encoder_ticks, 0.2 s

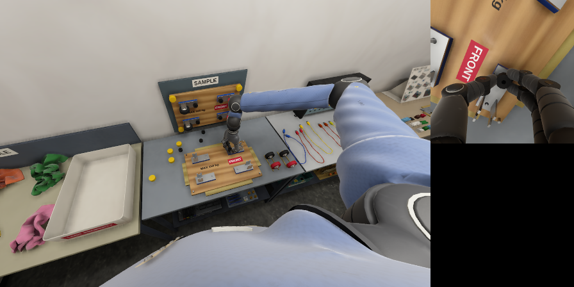R joints 76 45 -101 107 -73 -16 121, 665 -245 63, 0 0 -100, 87 49 0, 16, tips 0 -20 176, 15 17 178, -15 20 178. Torso joints 857. Camera 130 -24 865, 60 -13 -79, -22 -98 0
2912,2559,901,3264,1219,1866,3428,16,0,-20,176,15,17,178,-15,20,178,857

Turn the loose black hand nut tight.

2892,2559,930,3260,1201,1859,3697,1,0,-4,170,15,6,173,-15,5,173,857
